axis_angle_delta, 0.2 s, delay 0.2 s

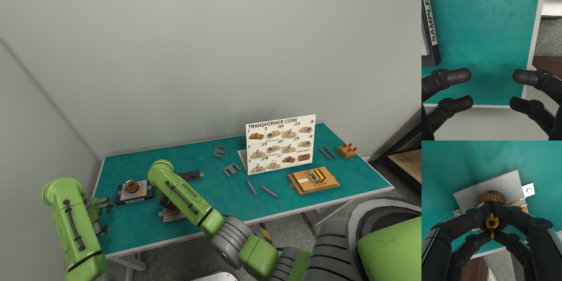R 450 88 90, 0 0 -100, -32 -95 0, 0, tips 19 -7 147, 18 8 147, -18 8 146, -18 -7 146. L 417 360 128, 0 0 -100, -100 -1 0, 44, tips 19 30 131, 18 -30 131, -18 -30 131, -18 30 131. Base. Head -12 46. Camera 112 -15 824, 68 -15 -72, -21 -98 0

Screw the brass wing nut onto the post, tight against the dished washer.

right position: 0.0 0.0 -0.3; thumb: 0.0 1.2 -0.6; index: 0.0 -1.8 -0.8; middle: 0.0 -1.5 -0.7; ring: 0.0 1.6 -0.7
left position: 0.0 0.0 0.0; gripper: 4.4; thumb: 0.0 0.0 0.0; index: 0.0 0.0 0.0; middle: 0.0 0.0 0.0; ring: 0.0 0.0 0.0
base: 0.0 0.0 0.0
